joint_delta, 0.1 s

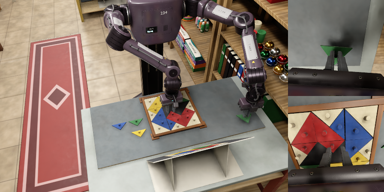R joints 104 3 -126 86 -56 16 -11, 484 -1 64, 0 -1 -100, 7 -100 1, 24. L joints 95 38 -122 56 -66 19 109, 595 383 58, 0 0 -100, 4 100 0, 8. Torso joints 732. Base. Camera 1328 -243 1153, -67 8 -74, 17 98 -5

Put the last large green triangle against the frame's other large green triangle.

R519565487549504489475500 L535524498631503460420498 B500500500
